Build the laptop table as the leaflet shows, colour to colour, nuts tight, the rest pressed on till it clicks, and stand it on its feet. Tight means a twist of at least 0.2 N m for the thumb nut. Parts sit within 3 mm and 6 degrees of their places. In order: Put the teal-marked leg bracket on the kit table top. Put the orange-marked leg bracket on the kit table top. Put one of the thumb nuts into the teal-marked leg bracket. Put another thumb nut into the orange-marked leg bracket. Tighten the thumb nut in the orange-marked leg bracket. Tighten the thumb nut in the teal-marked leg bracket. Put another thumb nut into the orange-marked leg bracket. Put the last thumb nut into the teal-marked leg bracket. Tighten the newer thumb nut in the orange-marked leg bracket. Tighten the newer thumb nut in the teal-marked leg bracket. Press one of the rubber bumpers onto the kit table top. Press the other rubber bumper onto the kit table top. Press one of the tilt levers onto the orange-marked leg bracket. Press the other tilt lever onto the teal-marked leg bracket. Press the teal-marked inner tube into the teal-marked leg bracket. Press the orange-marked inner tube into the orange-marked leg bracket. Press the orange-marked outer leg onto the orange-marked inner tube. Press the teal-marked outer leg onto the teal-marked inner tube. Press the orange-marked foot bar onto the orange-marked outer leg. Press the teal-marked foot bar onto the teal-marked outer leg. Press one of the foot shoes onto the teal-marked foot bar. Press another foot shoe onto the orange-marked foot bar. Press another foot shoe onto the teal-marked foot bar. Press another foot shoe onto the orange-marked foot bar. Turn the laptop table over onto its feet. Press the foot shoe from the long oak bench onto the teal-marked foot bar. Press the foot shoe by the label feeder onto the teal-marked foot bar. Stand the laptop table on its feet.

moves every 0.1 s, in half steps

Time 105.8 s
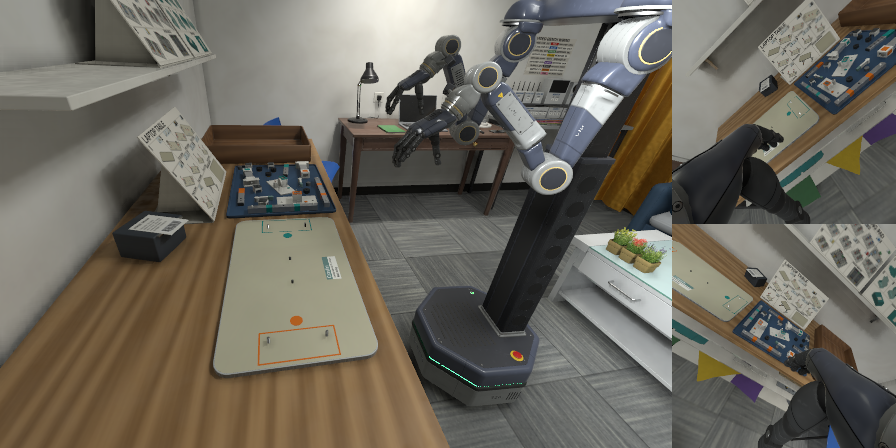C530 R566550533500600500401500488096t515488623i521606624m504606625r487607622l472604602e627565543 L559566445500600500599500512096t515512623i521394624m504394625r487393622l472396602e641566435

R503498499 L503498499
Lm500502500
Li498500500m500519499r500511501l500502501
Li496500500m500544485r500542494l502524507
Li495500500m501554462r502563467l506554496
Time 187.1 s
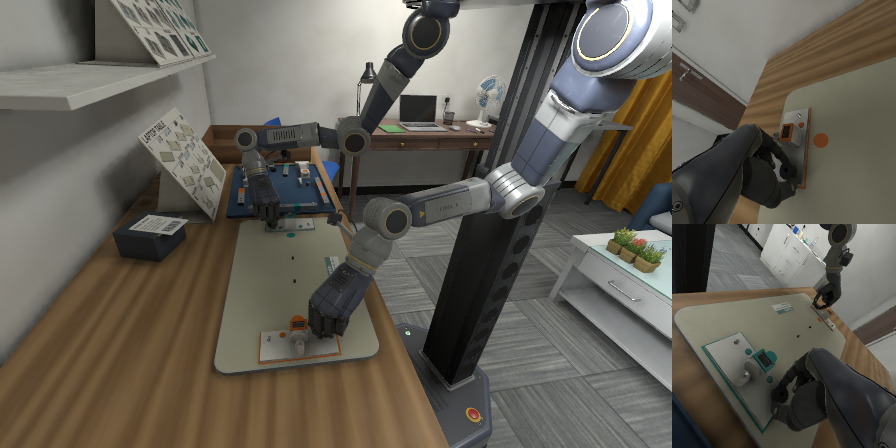C530 R459617444500600500550500413011t515528624i516564625m506544573r490541565l479539559e517558470 L503617347500600500572500569011t515472624i515436625m506456574r490460565l478461559e596562394

R502498501500522500500t502515496m500500497r500500497l501501497 L504502500500522500500t501488496i502512496m500500497r500500497l501499497
R503500499500560500500t502513497i501489497m500500497r500500497l501501498 L504504500500560500500t501486496i502514496m500500497r500500497
R503500499502584501500t502507498i501493498m500500497l500500498 L504504500500584500500t501486496i502515496m500500497r500500497l501499498
R504500497502592501500t502508498i501492498m500500497r500500497l500500498 L504502500503594499500t501485496i502516495m500500497r500500497l500500498
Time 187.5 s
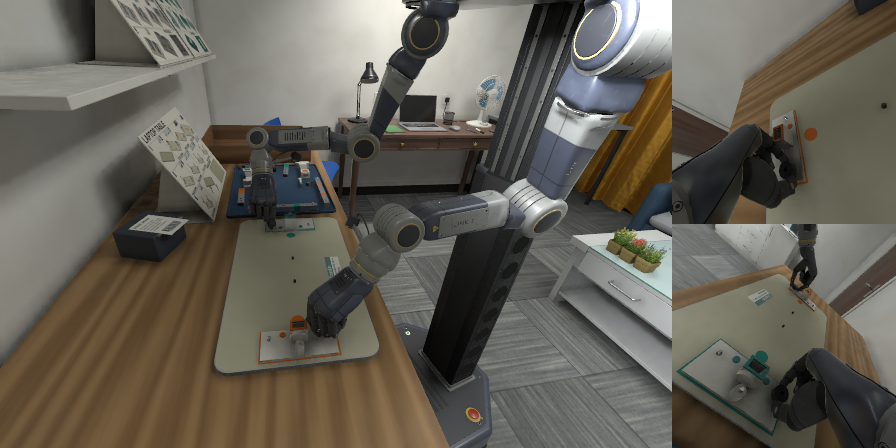C530 R458617444500600500522500402010t515529624i515564625m507544570r490541562l479540556e527563469 L503618347500600499589500545009t516470623i516437625m506456570r490460562l479460556e602567379

R501500498500596500500t502510498i501491498m500500497l500500498 L503502499503596499500t500486496m500500497r500500497l500500498
R501500498500602500500t502512497i501490497m500500497r499500497l500501498 L502502501502602501500m500500497l500500498
R503500499502610501500t503514496i502488496m500500497l500501498 L502502501502610501500m500500497r500499497l500499498e477488339
R504500497502606501500t502515496i502487496m500500497r500501498 L504502500502608501500
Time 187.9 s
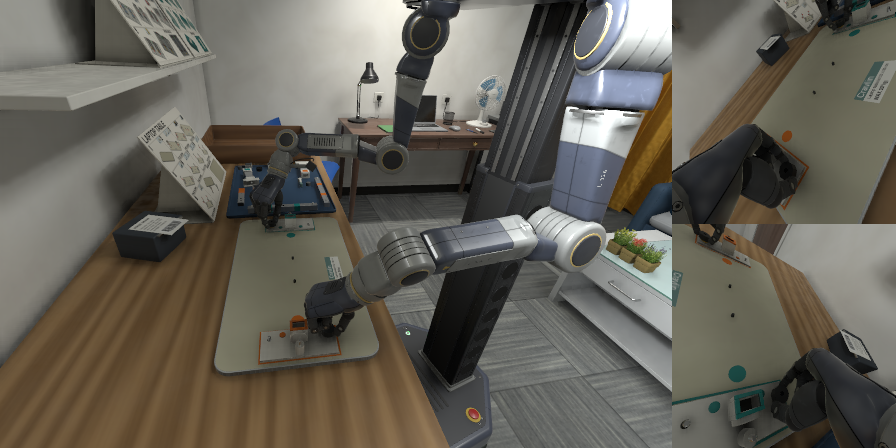C530 R458617444501600500448501414010t515529624i515564625m507544566r490541559l479540553e548568462 L503617348500600500596500471009t516471624i515438625m506456566r490460559l479460553e600567352

R504500497499594502500t502516496i502486496m500501498r500501498l500501499 L505504498503594499500t500484495i502514495m500499497l500499498
R503500499499586502500t503517495i502484495l500501499 L505502498501586498500
R501500498502580501500m500501499r500501499 L505502498500580500500r500499499l500499499
R502500497502574501500t503515496i502485496 L503502499503574499500
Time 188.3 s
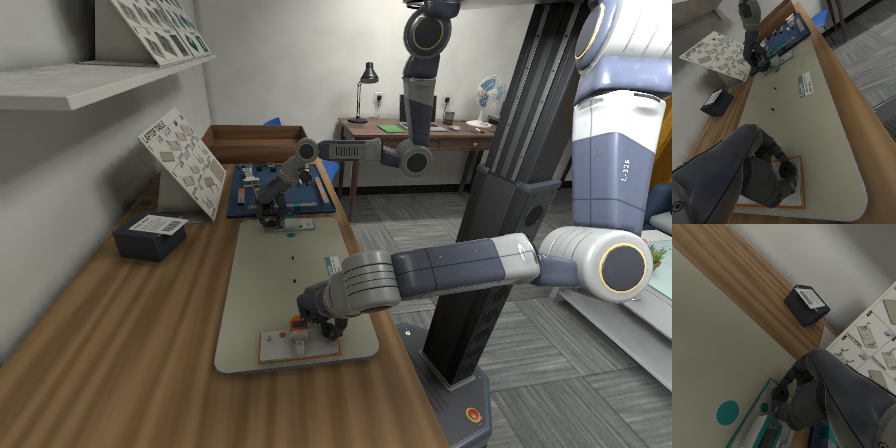C530 R459618444501600500403501477009t515530624i515564625m507545563r490542557l478542551e560568460 L503618347500600500546500411009t516470623i515436625m506455563r490459557l478459551e588559328

R502500497501572503500t503514496i502486496r500502499 L503502499501572498500
R502500497500574500500t503513496i502487496 L503502499500574500500
R502500497500576500500t503512497i502488497 L503502499500572500500t499486496i503516495r499499499
R500500496502568501500t502507498i501492498 L503500499501562498500t499491498i502511497r500499500
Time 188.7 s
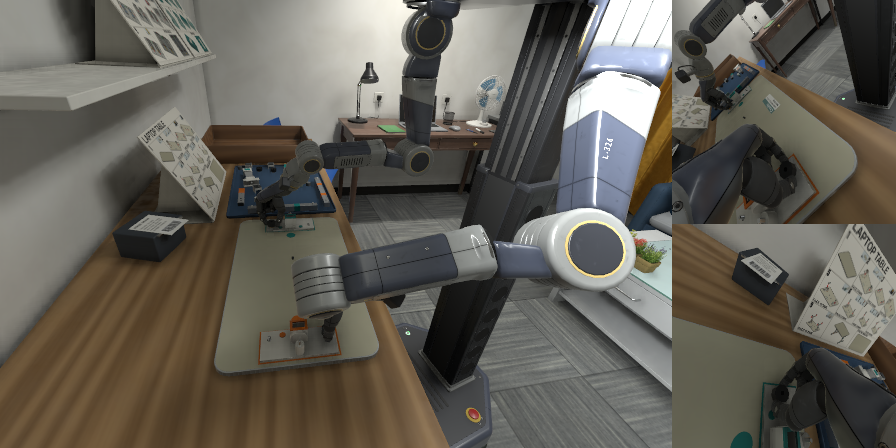C530 R459618444501600500403501526010t515530624i515564625m507545563r490543556l478542551e559568461 L503618347500600500499500400009t516470623i515437625m506455563r490458556l478458551e571550322

R499498497502540501500t500502500i500498500r500499500 L503500499501534498500t500498500i501502500r501500500
Rt500499500i500501500 L503502499500510500500t500501500i499499500r500501500
Rt501499500i500503500 Lt500502500i500498500
Rt501498500i500504500 Lt500503500i500497500
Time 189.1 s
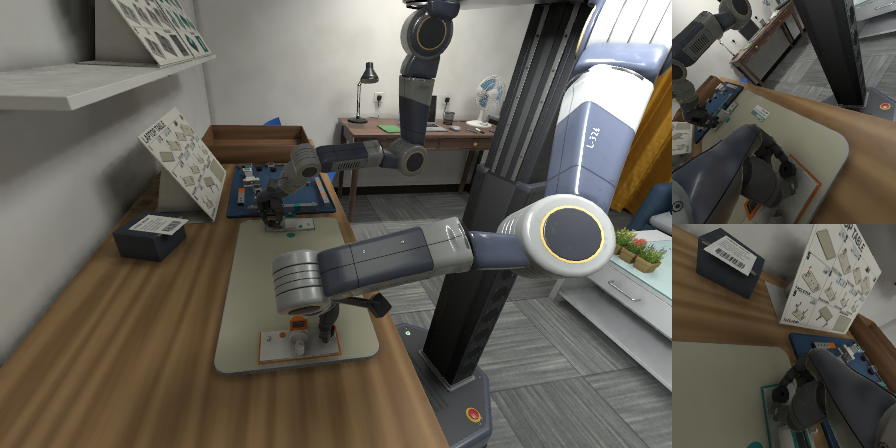C530 R459617444500600500413500549013t514527624i515566626m507545563r490542556l478542551e555568461 L503618347500600501477501403012t516472624i515435625m506455563r490458556l478458551e566547323

Rt501497500i500504500 L503500499
Lt500501500
Rm500499504r500499502l500499501 Lt500501500i500499500m500501504r500501502l501502502
Rm500498507r500498506l500499503 Lt500502500i500499500m500502507r500501506l500501503
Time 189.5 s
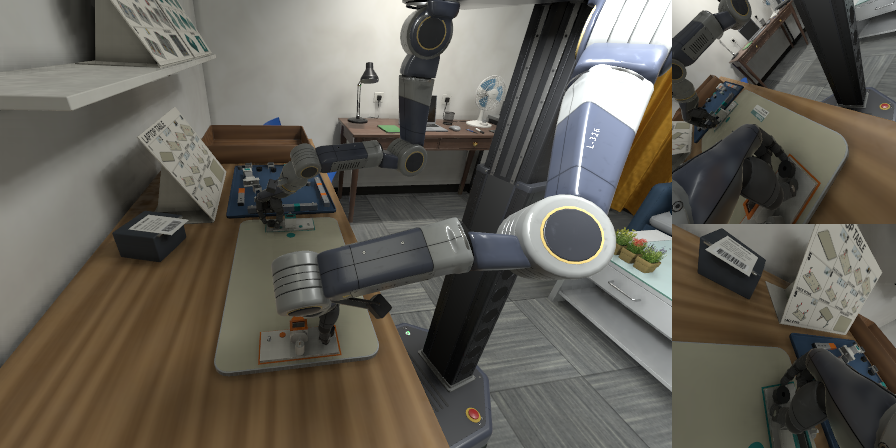C530 R458617444500600500413500549018t515525624i515570626m507545564r490542556l478541551e555568461 L503618347500600500477500403015t516474624i515432625m506456564r490459556l478459551e566547323

Rm500498508l501497504 Lt499502500i500498500m500502507r500501505l501502506
R503498499500490500500m500500506l501499505 L502498501500492500500m500500506l500500504
R503494499500462500500m499501504r500500502 L502494501500468500500m500499504r500499504l500500502e533512491
R503492502500436500500m499500502r500500502l500500503 L502490501500446500500t500501501m500500502l500500502
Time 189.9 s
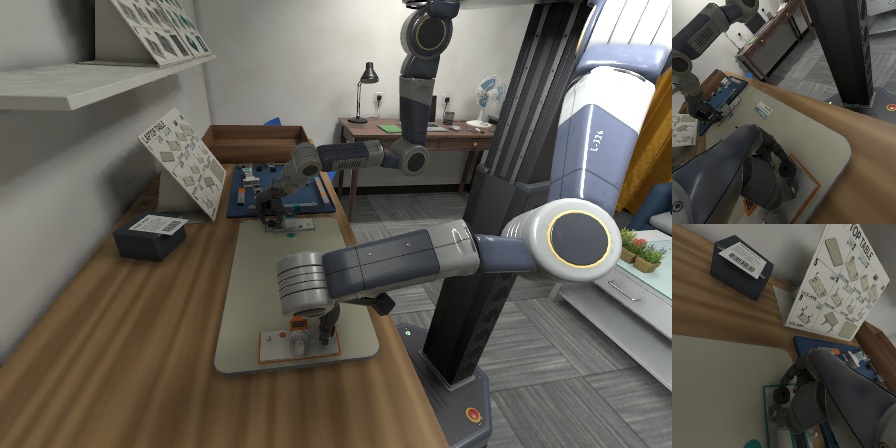C530 R458617443501600500409500542017t515524624i515570626m507543572r490540562l479539556e558568461 L503618347500600500483500401017t515476624i515430625m507457572r490460562l478460556e569549322

R503488502500426500500m500500502r500500502 L503488502500438500500m500499502r500500502
R502488501499424502500r500500502l500500502 L503488502500438500500r500500502
R501490503499426502500r500500502 L502490501499440502500r500501501l500500501
R501492503500426500500 L500492500499438502500r500501501
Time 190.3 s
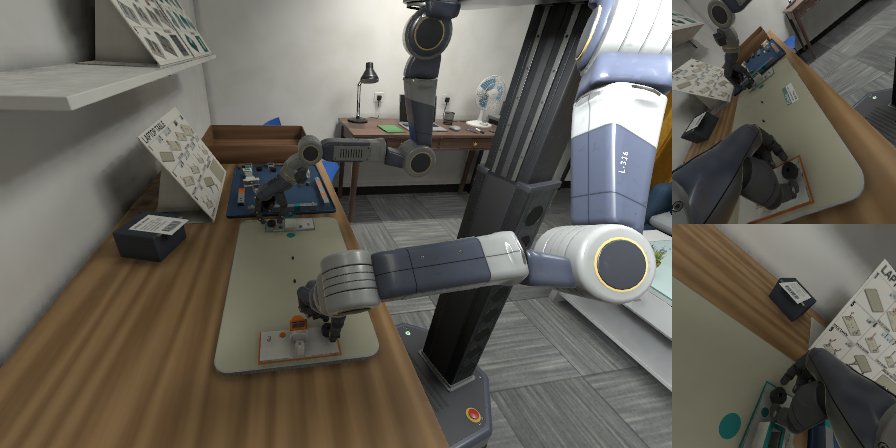C530 R459615443500600500402500481017t515524624i515571626m507543574r490540565l479539559e561568460 L503615347500600500535500406019t515477625i515430625m507456574r490459565l478460558e585556325

R502496501500418500500 L501496503500434500500e559532542
R500498500498412499500 L501498503500430500500l501501501
R500498500498406499500 L502498501500424500500
R502500501500396500500e409490532 L501500503500414500500
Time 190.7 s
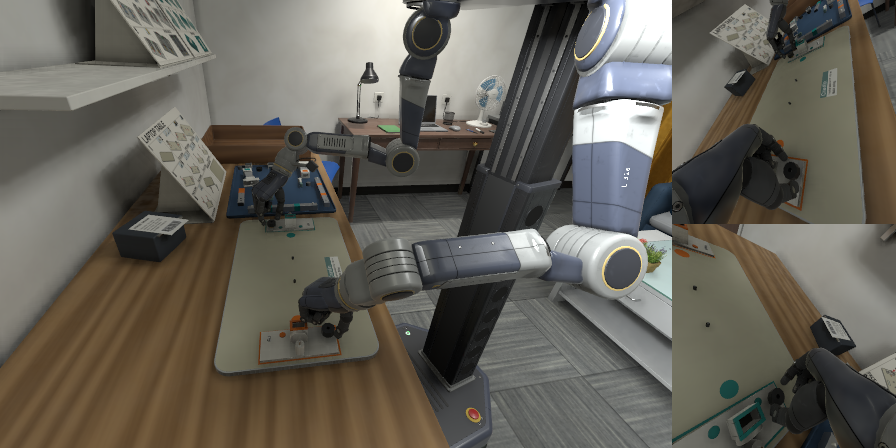C530 R458614443500600500435500424017t515524624i515571626m507543574r490540565l479539559e549569461 L503615347500600501579501439019t515477625i515430625m507456574r490460566l479461559e598564339

R502500501500388500500 L501500503498408499500
R503500504501384498500 L501498503498406499500
R502502501499384497500 L502502501498406499500
R502504501499386497500 L504508500498406499500e500492612
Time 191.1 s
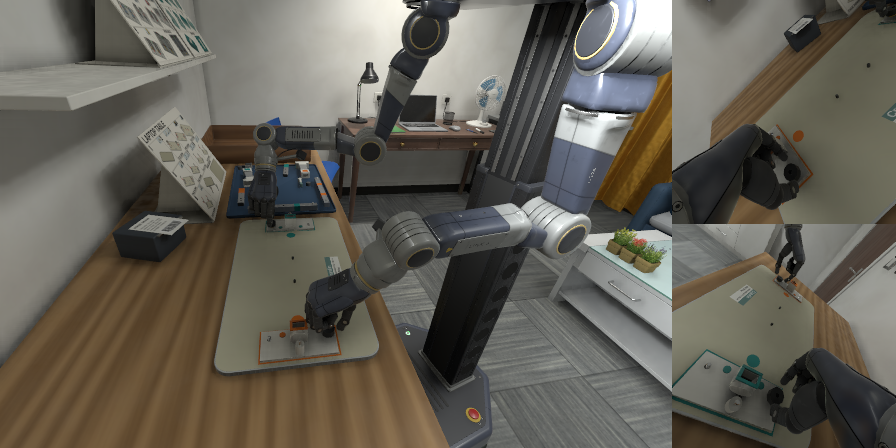C530 R458614443499600500505500400017t515524624i515571626m507543574r490540565l479539559e526562469 L503614347500600501600500497019t515477625i515430625m507456574r490460566l479461560e602568370

R504508500500386500500 L504512500498406499500e487484602
R504512500500388500500 L504516500498408499500e465472609
R502510501500412500500 L502512501498428499500
R502504501500458500500 L501504503498466499500
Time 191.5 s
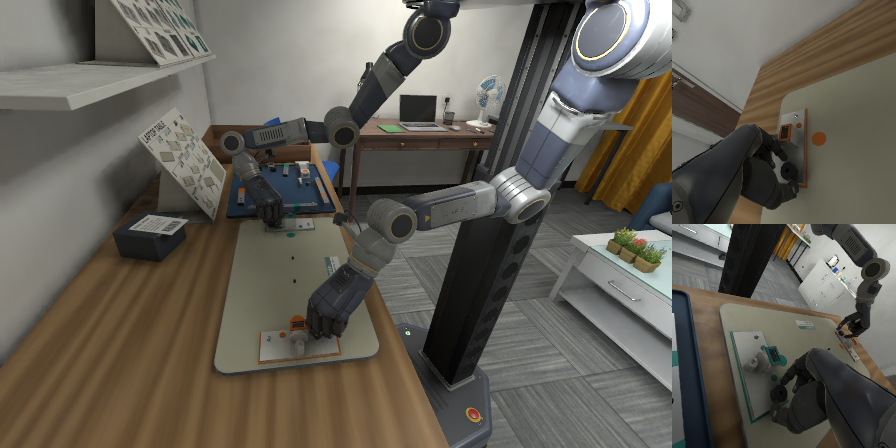C530 R458617444500600500582500443017t515524624i515571626m507543574r490540566l479539559e507551469 L503617347499600501575500566019t515477625i515430625m507456574r490460566l479461560e596563393

L503502502498492499500
hold
R503498499502500501500i500499500
R503498499
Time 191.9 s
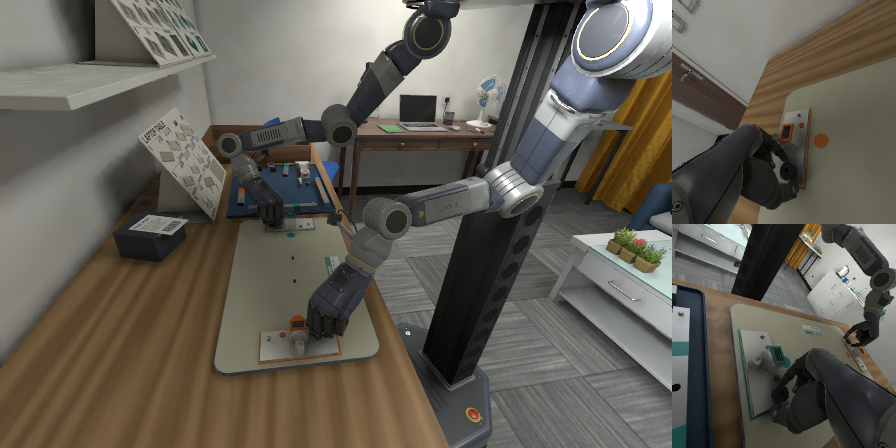C530 R459617444500600500584500446017t515524624i515570626m507543574r490540566l479539559e506551468 L503617347500600500572500569019t515477625i515430625m507456574r490460566l479461560e595562394

R503498499500500500500
hold
L504502500500494500500
R504498500 L504502500500478500500
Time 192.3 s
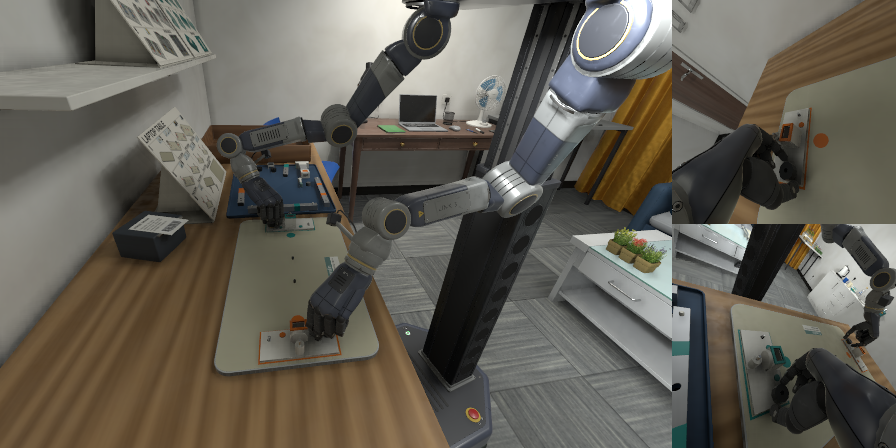C530 R459617444500600500585500447017t515524624i515570626m507543574r490540566l479539559e506551468 L503617347500600500572500569019t515477625i515430625m507456574r490460566l479461560e595562395

R506500501t500505500i500494500 L504500500500474500500t500494500i500505500
hold
Rt500505500 L502500501500498500500t500494500i500505500
Rt501503499i501496499 Lt500497499i500503499
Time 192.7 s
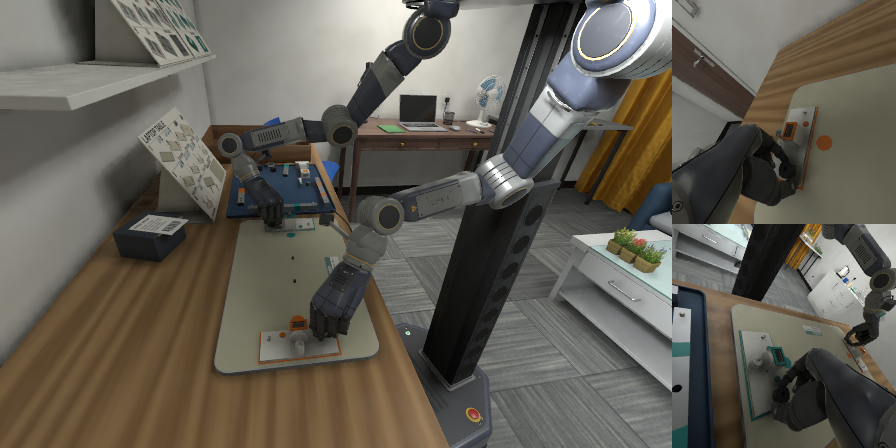C530 R459617444500600500585500447012t515527625i515566626m507543574r490540566l479539559e506551469 L503618348500600500562500578013t515472625i515433626m507456574r490460566l479461560e592560399

Rt501509498i501490497m500500498r500500498l500500498 Lt501491497i501509497m500500498r500499498l500500498
Rt502514496i502485495m500500497r500500497 Lt501485495i502515495m500500497r500500497
R503498499500518500500i502488496m500500497l501500497 L503500499500518500500t501484495i502516495m500500497r500500497l501500497
R503498499500556500500t501510498i501492498m500500497r500500497 L504500500500554500500t501484495m500500497r500500497
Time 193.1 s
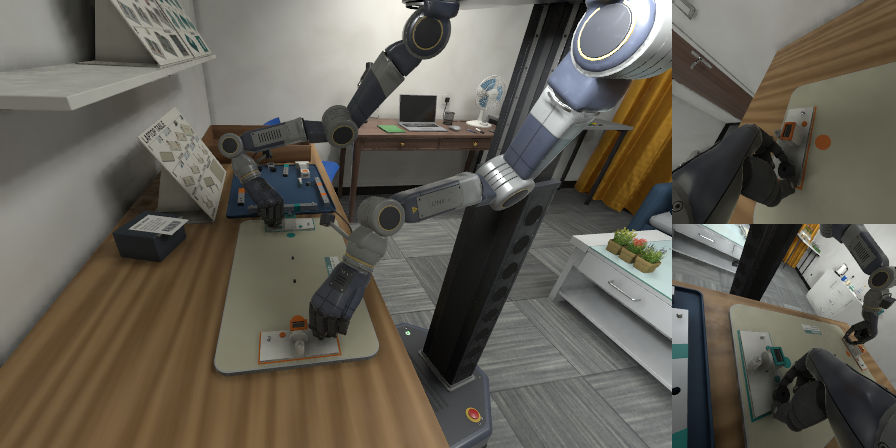C530 R459618444500600500584500445010t515528624i515564625m507543572r490540563l478539558e507552469 L503618348500600500564500577010t515470624i515435625m507456572r490460564l479461558e593561397

R504498497500582500500t501508498i501493498m500500497r500500497l501501498 L505500498500582500500m500500497r500500497l501499497
R504498497501592503500i501492498m500500497l500500498 L505500498503594499500m500500497r500500497
R503498499501594503500i501493498m500500497r500500497l500500498 L503500499503598499500m500500497r500500497l500500498
R503498499500598500500t502510498i501491498m500500497l500500498 L501500498502600501500m500500497r500500497l500500498
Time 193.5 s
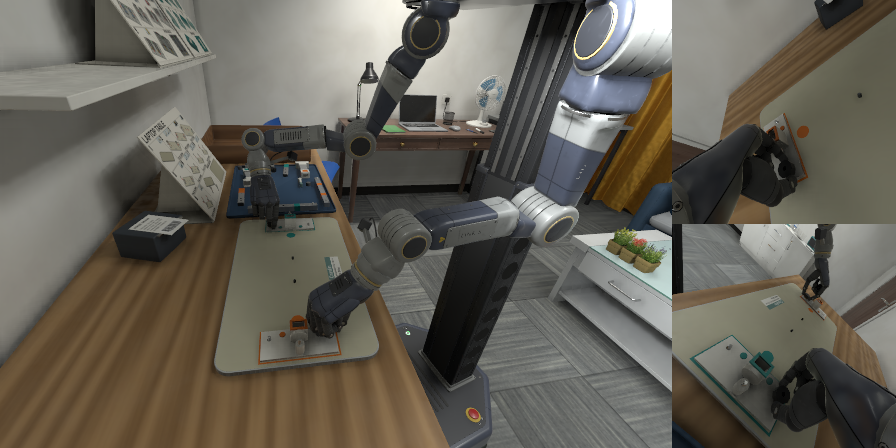C530 R459618444500600500527500404010t514528624i516564625m507544568r491540560l479540554e524562470 L503618348501600500599499516010t516470624i515435625m507456568r490460560l479460554e603568373

R503500499500604500500t502512497i501490497m500500497r500501497l500501498 L503500499502606501500
R503500499500608500500t502514496i501487496m500500497l500501498 L503500499502612501500m500500497r500499498l500499498e475486331
R502500501500610500500t503515496i502486496m500501498 L504502500503614499500
R502500501502606501500t503516495i502484495m500501498r499501499l500501499 L505500498501610498500
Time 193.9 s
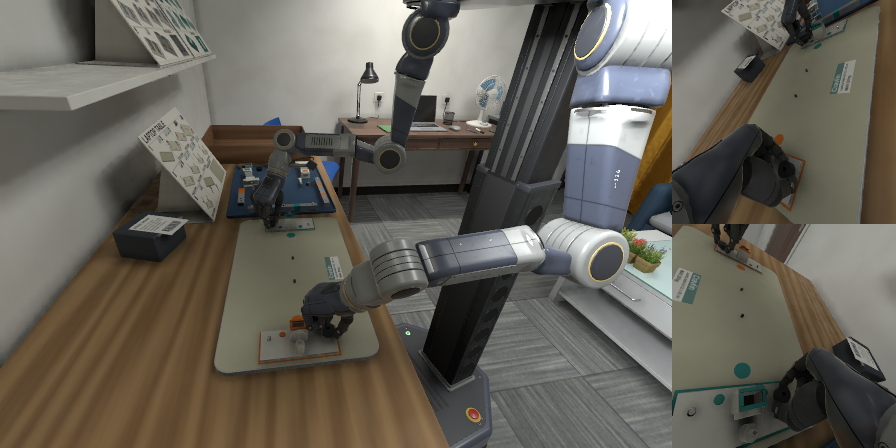C530 R459618444501600500457500410009t514529624i515564625m507544564r491541557l479541552e546568463 L503618347500600499584500446010t516470624i515436625m507456564r491460557l479460552e597565340

R502500501502596501500t503515496l500501499 L503500499500600500500t499484495m500499499r499499499l500499499
R502500501501588503500t503514496i502485495r499501499 L503500499502590501500
R503498504502582501500r500502499 L503500499503582499500
R503498502502576501500t502513497i502486496 L503500499501578498500r500498499
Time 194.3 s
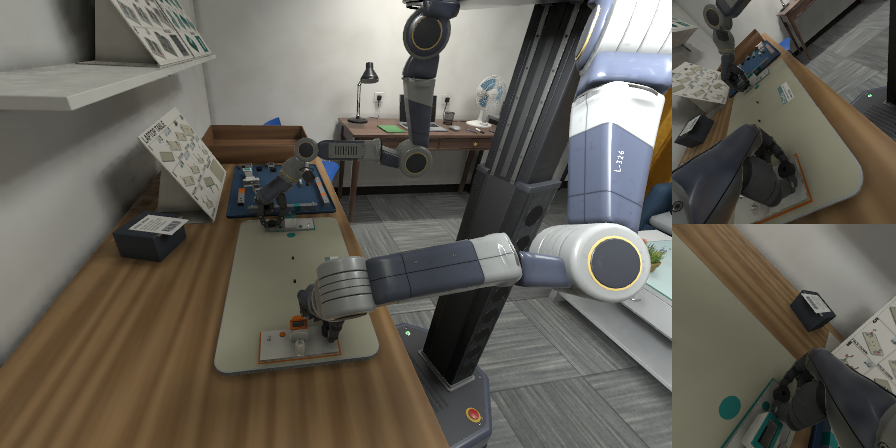C530 R459618444501600500408500462010t515530624i515564625m507545563r490542556l478542551e560568459 L503618347500600500525500403010t516470624i515435625m507455563r490459556l478459551e579554324

R502500501502572501500t502512497 L503498499500574500500
R501498498502562501500t502510497i501489497 L503500499500578500500
R503498499500548500500t505510497 L502500501500582500500t499486496e409450511
R502500501500530500500t502505499i501494499 L502498501500562500500t499493498i501507498
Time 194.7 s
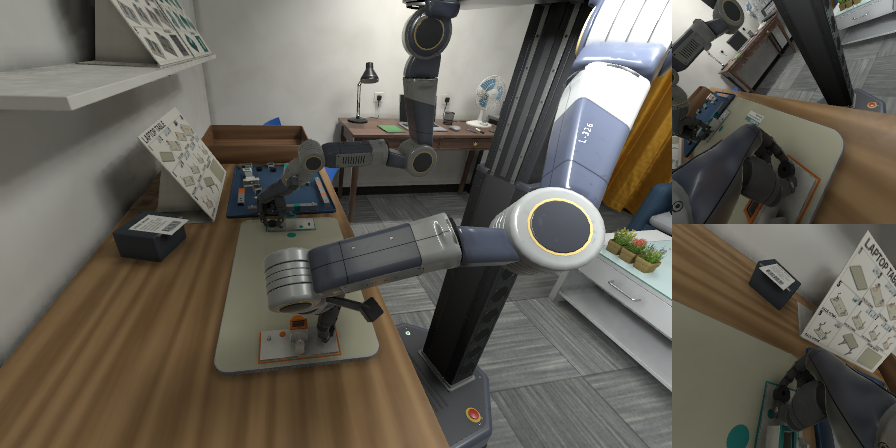C530 R459618444500600500401500515010t515529624i515565625m507545563r490543556l478542551e562568460 L503618347500600500459500409010t516470624i515435625m507455563r490457556l478459551e560544323

Rt498500500i501500500 L502498501500528500500t499500500i500499500
Rt498499500i500502500 Lt500502500i500498500
Rt498497500i500503500 Lt500503500i500498500
Rt499496500i500503500 Li500498500
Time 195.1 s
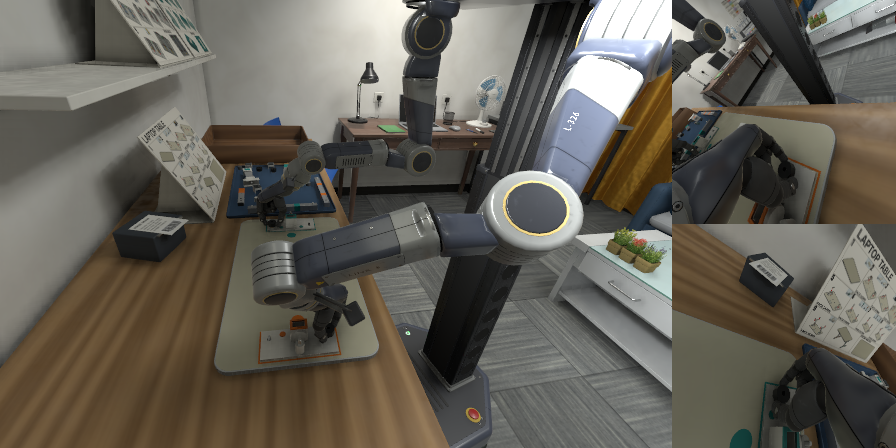C530 R459618444500600500402500520012t514529624i515567626m507545563r490543556l478542551e561568460 L503618347500600501448500415014t516473624i515433625m507455563r490457556l478459551e557542324

Rt498495500 Li500499500
Rt498495500 Lt499502500m500501504r500501502l501502502
Rt498494501 Lt499502500i500499500m500502507r500502506l500502505
R503492502500480500500 L504494500500490500500t499502500m499502508r500501504l500501504
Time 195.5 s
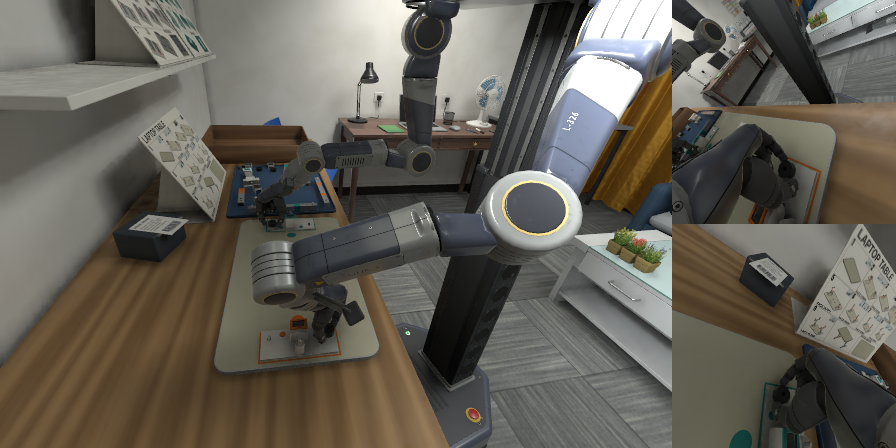C530 R459618444500600500402500520014t514528623i515569626m507545563r490543556l478542551e561568460 L503618347500600500448500415016t516475624i515432625m507456567r490458558l479460553e557542325

R503484502500448500500t498493501 L504484500500476500500m499500503r500503504l500501503
R502478501499430502500t499496500m500500501r500499501l500500501 L503478499500466500500m500500502r500502504l500500502
R502482501500424500500 L502480501500462500500m500500502
R502486501500422500500 L503488502500462500500m500500502l501500502
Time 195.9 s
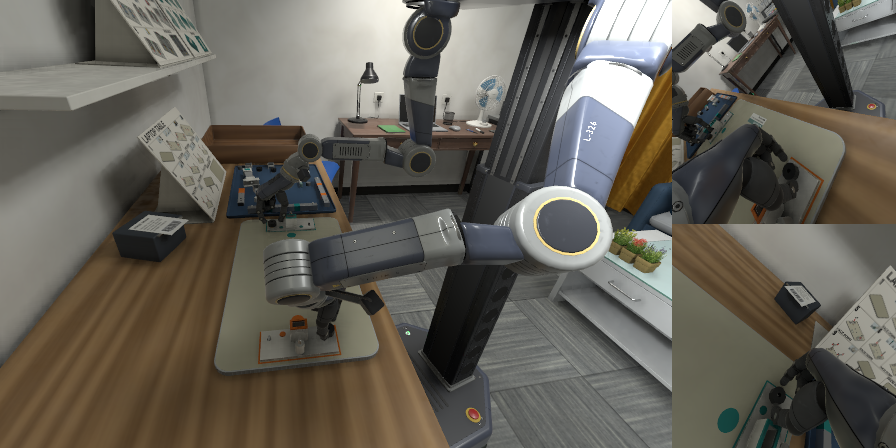C530 R459614444501600501404501473020t512522624i515569626m507545563r490543556l478542552e561568459 L503614347500600500469500405017t515476624i515430625m506457571r490461564l478461557e564546322

R500488500497420501500t501501500m500499504r500499502l501498502 L502490501500460500500m500500502r500499502
R499490502497408501500t502502500m500499507r500497503l500499503 L500490500500456500500m500499502l500500502
R499488502500394500500m500499507r500499506l501498505 L502490501500450500500l500500502e552522497
R500486500500388500500m499500506r500499504e396488539 L502488501500446500500
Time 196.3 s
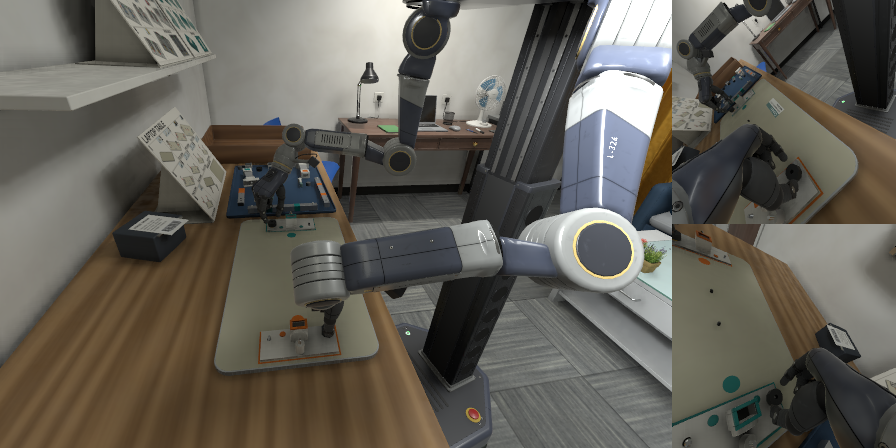C530 R459612444500600501445501417018t514523624i515569626m507543570r490540560l478540555e547568462 L503612347500600500503500400017t515476624i515430625m506457574r490460566l478461559e575551321

R502486501498388499500t501501500m499500502r500500503l500500503 L502486501500446500500
R503486504499388497500m500500502r500500502l500500502 L503488502500446500500
R502486501501386498500m500500502r500500502 L503488502499446502500
R502486501500388500500r500500502 L502488501499446502500
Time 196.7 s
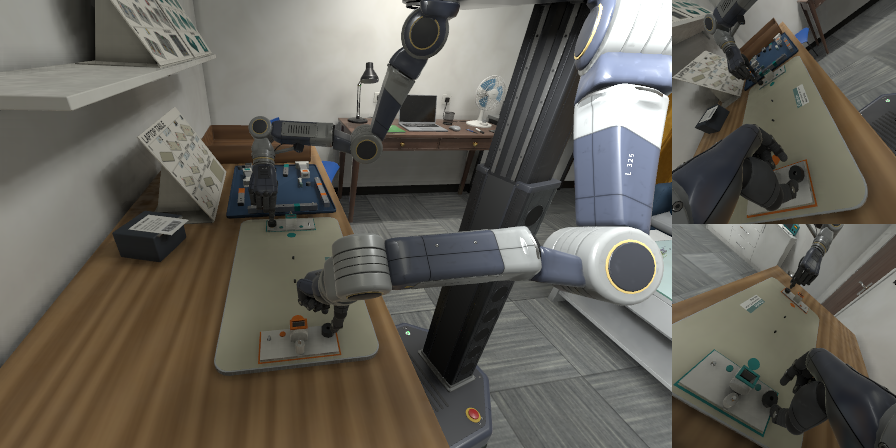C530 R459609444500600500528500404017t515524624i516569626m506543573r490540564l478539558e524561470 L503610347500600500544500410017t515476624i515430625m506456574r490460566l479461560e588557326

R502486501500392500500r500500502l501500501 L502488501500448500500
R501490503501428498500 L502492501500466500500
R501496503501472498500 L503496499500488500500
L503498499
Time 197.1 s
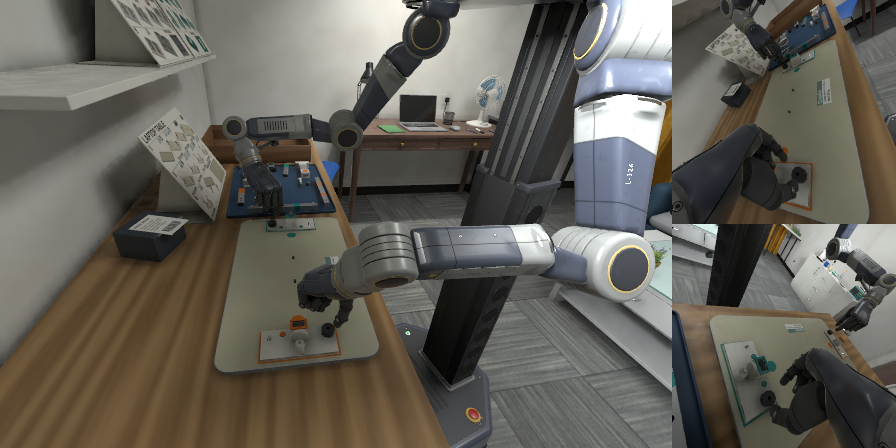C530 R459608444500600500574500432017t515524624i516569626m506543574r490540566l479539559e511554471 L503608347500600501566501425017t515476624i515430625m506456574r490460566l479461560e594561332

hold
hold
Lt500501501i500499501m500500501
Lt500507502i501492502m499500509
Lt499519502i502483502m499494527
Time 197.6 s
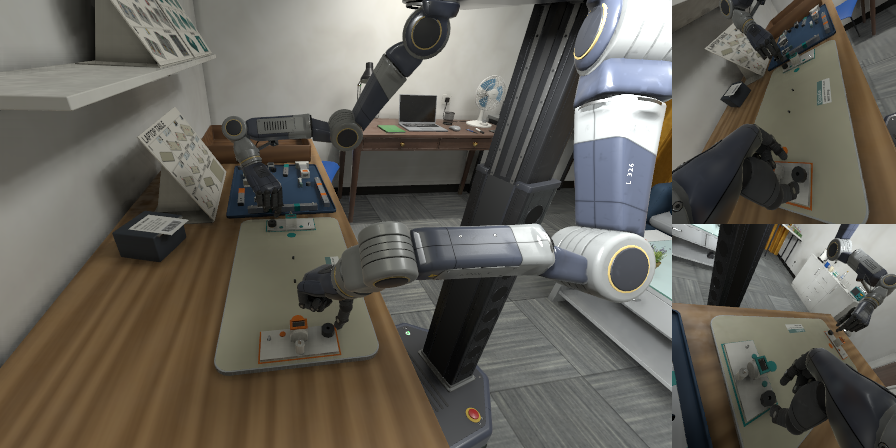C530 R459608444500600500574500432017t515524624i516569626m506543574r490540566l479539559e511554471 L503608347500600500566500425025t515480626i516425627m506457580r490460566l479461560e594561332

Lt500529500i504474500m498469545
Lt500527497i504474497m501446539
Lt501518496i503484497m502452521
Lm500472504
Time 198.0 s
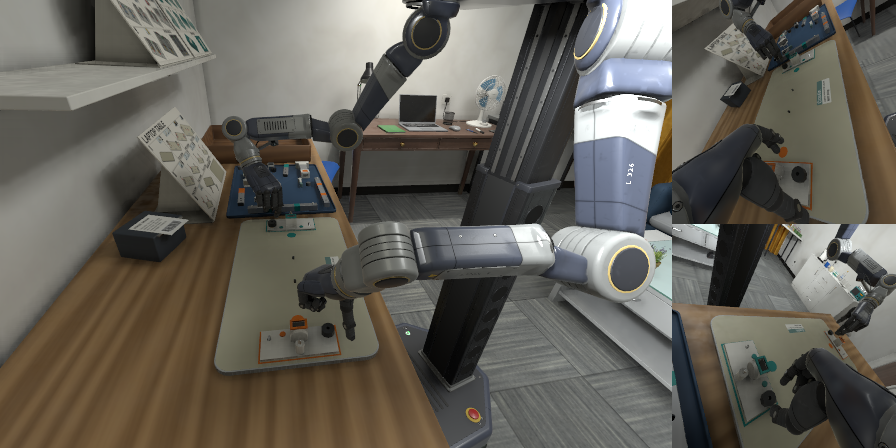C530 R459608444500600500574500432017t515524624i516569626m506543574r490540566l479539559e511554471 L503608347500600500566500425095t515510624i521396625m506405625r490460566l479461560e594561332

Lt500503499i503497499m500484500
hold
Lm500495500
Rt500498501i500503501m500500502 Li501500500
Rt500489502i500513501m499499513
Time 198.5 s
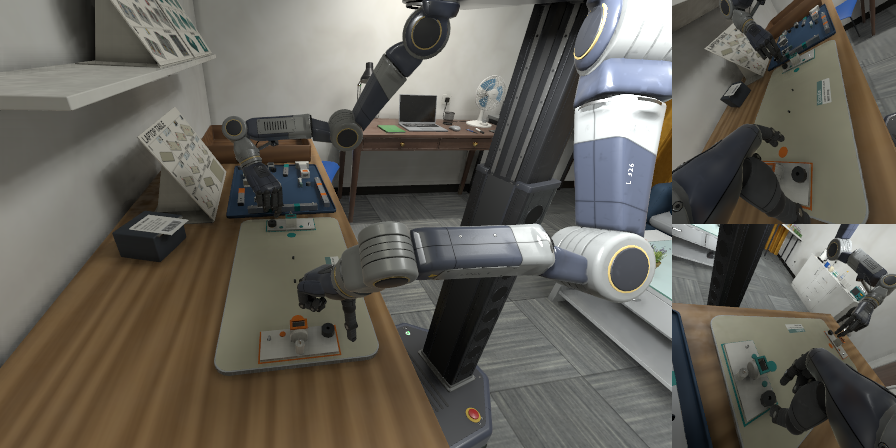C530 R459608444500600500574500432018t515523624i516570626m506543575r490540566l479539559e511554471 L503608347500600500566500425096t515512623i524394624m506394625r490460566l479461560e594561332

Rt500477501i503524501m498514536
Rt501473499i504528498m499546546
Rt501475497i505519498m499560534
Ri506512497m502541513
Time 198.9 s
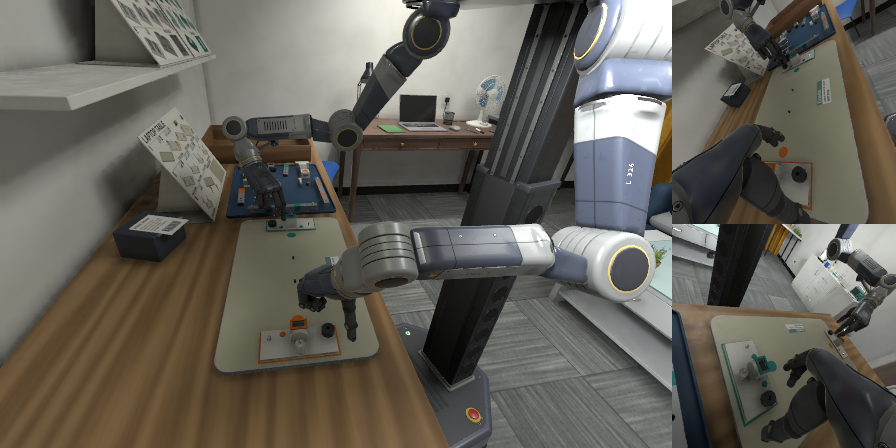C530 R459608444500600500574500432082t515494625i520600626m504583625r490540566l479539559e511554471 L503608347500600500566500425096t515512623i524394624m506394625r490460566l479461560e594561332

Rm502523501
hold
hold
Rt500502501i501500500m500498500 Lt500494501i500504501m500502500
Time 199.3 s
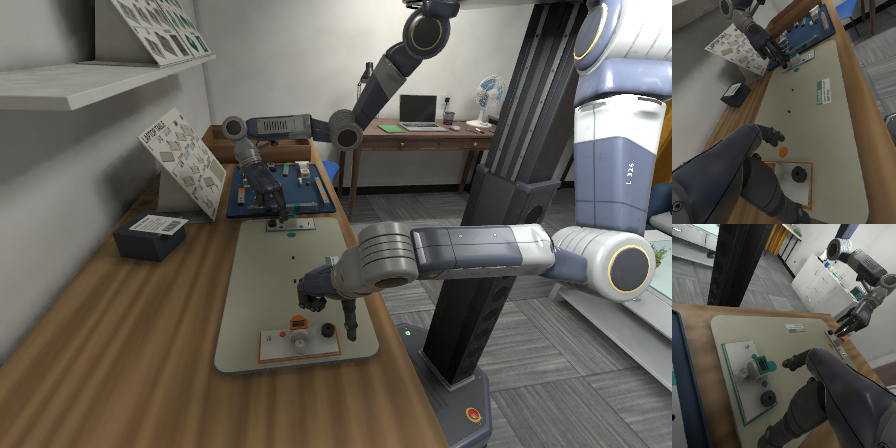C530 R459608444500600500574500432096t515488623i524602626m506606626r490540566l479539559e511554471 L503608347500600500566500425096t515512623i524394624m506394625r490460566l479461560e594561332

Rt500511502i500492500m500489500 Lt500484502i500515502m500511500
Ri500491500m500489500 Lt500484501i500516501m500512500
Rt500513501i500492499m500489500 Lt500487500i500512500m500512500
Ri500492499m500489500 Lt500489500i500510500m500512500
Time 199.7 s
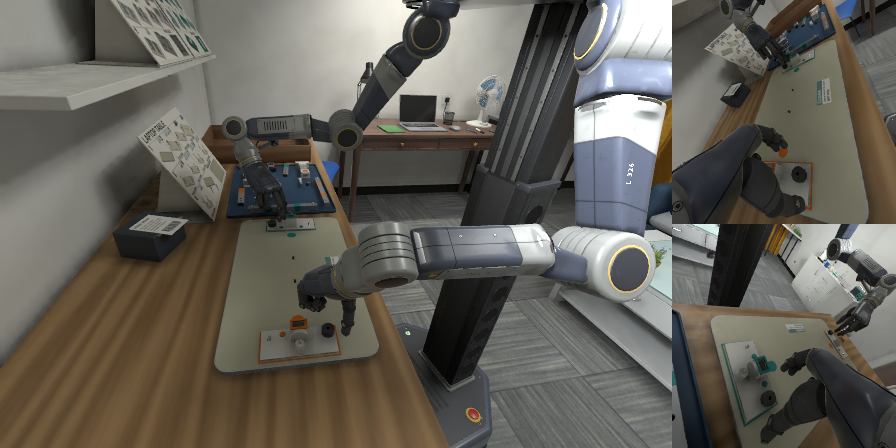C530 R459608444500600500574500432078t515499626i524592626m506594626r490540566l479539559e511554471 L503608347500600500566500425071t515495624i524411625m506406625r490460566l479461560e594561332

Ri500490499m500489499 Lt500485500i500512500m500512500
Rt499503499i500489500m500488500 Lt500486500i500512500m500512500
Rt500508499i500488500m500488500 Li500511500m500512500
Rt500509499i500489500m500489500 Lt500498500i500506500m500510500
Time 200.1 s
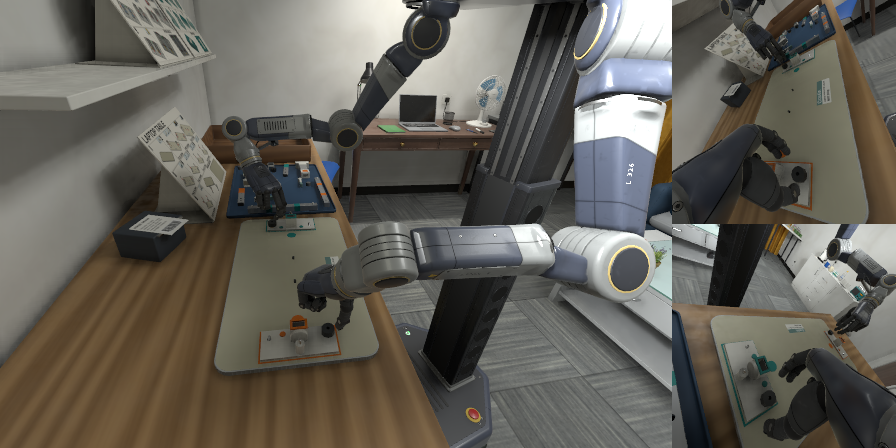C530 R459608444500600500574500432056t515507625i524578625m506579625r490540566l479539559e511554471 L503608347500600500566500425041t515479624i524425626m506422625r490460566l479461560e594561332

Rt500509500i500495500m500495500 Lt500498500i500503500m500505500
Rt500511500i500497500m500496500 Li500502500
Rt500503500i500498500 Lt500491498i499505499m500503499r500500499l500500498
Ri500499500 Lt500499500i500501500m500502500r500500501l501500500
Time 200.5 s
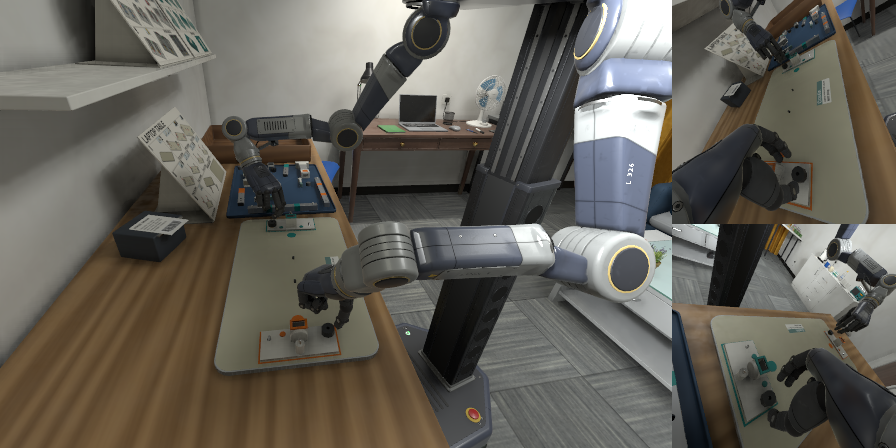C530 R459608444500600500574500432039t515518625i524572625m506572625r490540566l479539559e511554471 L503608347500600500566500425035t515478624i524429626m506427625r490460566l479461560e594561332

Rt500501500i500499500 Li500499500m500501500r500500501
Rt501512498i500495499m500495498r500500499l500500499 Ll500500501
Rt500505500i500501500m500501500r499500500l500499500 Lt500502500
Ri500502500m500502500
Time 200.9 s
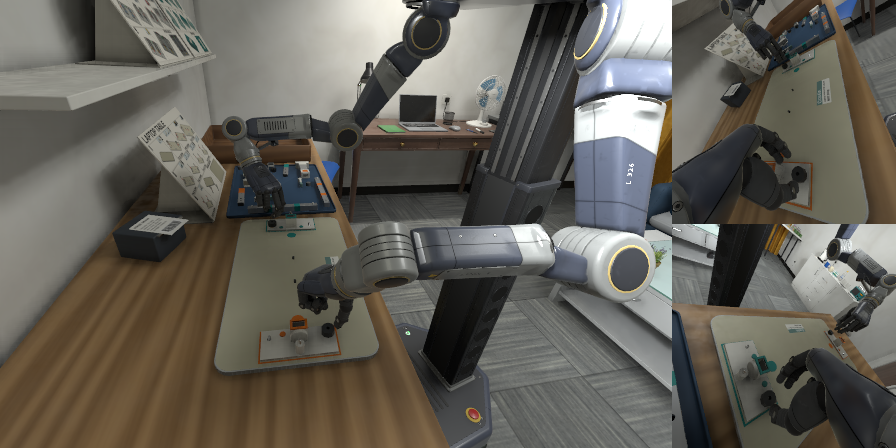C530 R459608444500600500574500432029t516525624i524569625m506569624r490540565l479539559e511554471 L503608347500600500566500425033t515477624i524429625m506429625r490460566l479461560e594561332

R503504502500512500500r500500501l500500501 L504506500500528500500
R505514503499524502500 L505514498498560499500
R503520502499520502500 L503520499500550500500
R503524502 L502524501
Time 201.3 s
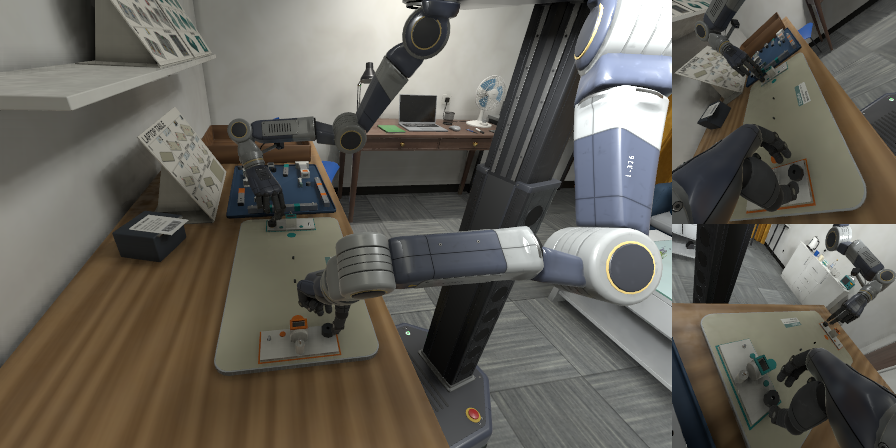C530 R459611444500600500565500424034t515522624i524572625m506572625r490540566l479539560e514556471 L503611347500600500541500409034t515478624i524429625m506429625r490460566l478461560e587557326

R503524502 L503524502
R503522499 L504522500
R503520499 L503520499
R502518501t500503500i500498500m500498500 L500518500t500498500i500503500m500502500
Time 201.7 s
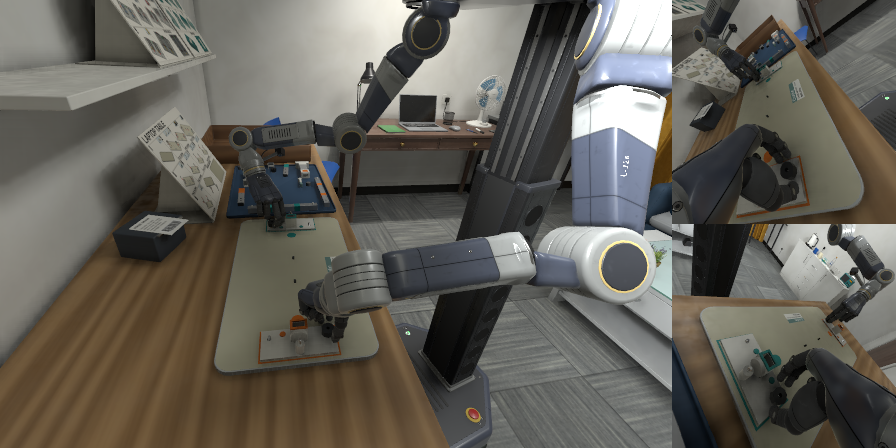C530 R460616444500600500565500424034t515522624i524572625m506572625r490540566l479539560e514556470 L504616347500600500540500408034t515478624i524429625m506429625r490460566l478461560e586557327

R502510501t500506500i500496500m500496500 L502512501t500495500i500505500m500505500
Ri500496500 Li500505500
Rt500505500i500496500m500496500 Lt500496500i500505500m500505500
Rt499500500i500495500m500496500 Lt500496500i500505500m500505500
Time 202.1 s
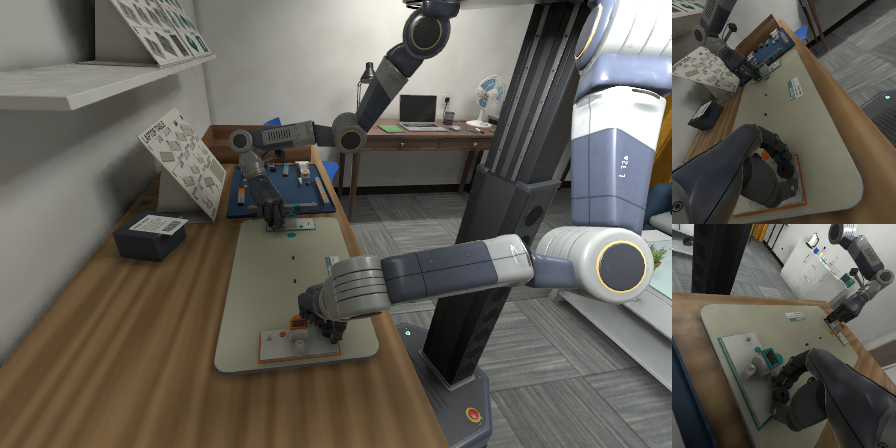C530 R460617444500600500565500424027t515527625i524569625m506568625r490540566l479539560e513556470 L504618347500600500540500408025t515473624i524434625m506433625r490460566l478461560e586558327

Ri500495500m500496500 Lt500496500i500505500m501500500
Ri500495500m500496500 Lt500496500i500501500m500499500
Ri500495500m500496501 Lt500499499i500502499m500503499
Ri500494500m500498500 Lt501491497i499506498m500508497r500500498l500500498
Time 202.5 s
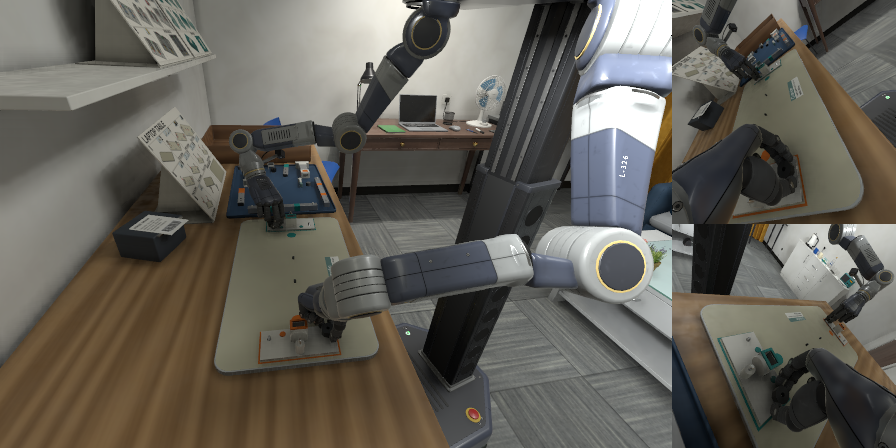C530 R460617444500600500565500424023t515526625i524565626m506564625r490540566l479539560e513556470 L504618347500600500540500408020t515470624i524437626m506433626r490460566l478461560e586558327

Ri500494500m500501500 Lt501485495i498510497m500511496r500500497l501500497
R501502503500502500500i500494500 L500498500500502500500t501482494i498512496m499512495r500500497
R502500501500524500500t501509498i499496498m500495498r500500499l500500499 L501498498500516500500t501480493i498512496m499512495r500500497l501499497
R502500501502550501500t502518495i498492497m500490497r500500497l500500497 L501498498499534502500t501482494i499510497m499510496r500500497e463476475
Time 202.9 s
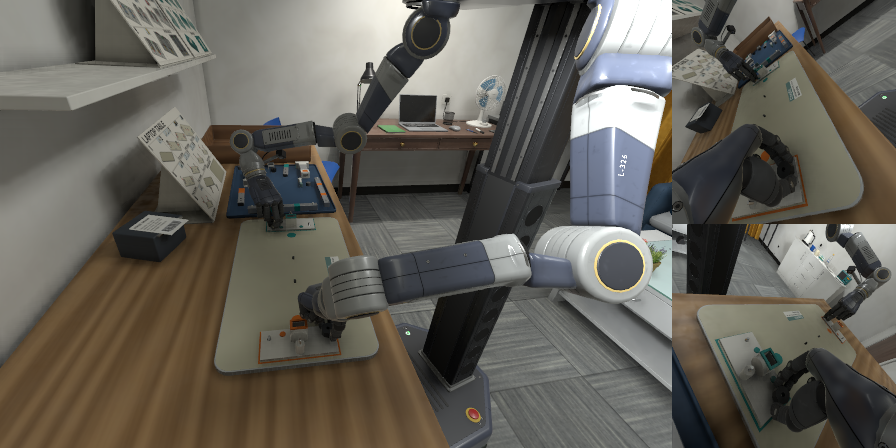C530 R460617444500600500559500419019t514527624i525560626m506563625r490540566l479539560e515557470 L504618347500600500535500406016t516469623i524438625m506436625r490460563l479461556e585557326

R502500501502562501500t503526491i497489495m499487495l501500497 L501498498499542502500t501480493i498511496m500511495r500500497l500500498
R500500500499564502500t503520494i498491497m499489496r500500497 L501498498500544500500t501478492i498512496m500512495r500500497l500500498
R500498500499564502500t503516495m500490496r500500497l501501497 L500498500500544500500l500500498
R500498500500564500500t503519494m500489495r500500497 L500498500500544500500t500480493i498511496r500499497l500499498
